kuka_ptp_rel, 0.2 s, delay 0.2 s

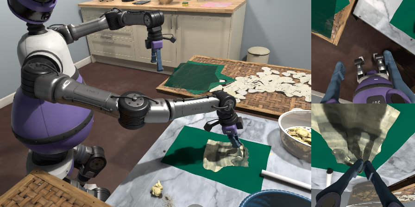R joints 72 32 -73 39 68 -65 -138, 713 -422 43, 32 -8 -94, 55 83 12, 2. L joints 99 6 -86 73 97 -97 68, 513 -11 253, 0 0 -100, 0 -100 0, 100. Torso joints 150. Camera 260 -1043 687, 19 83 -52, 96 -26 -6

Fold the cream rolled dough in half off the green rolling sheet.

R: PTP_REL {A1 -1.18, A2 0.10, A3 1.40, A4 1.05, A5 -2.98, A6 3.31, A7 14.25}
R: GRIP(0.0)
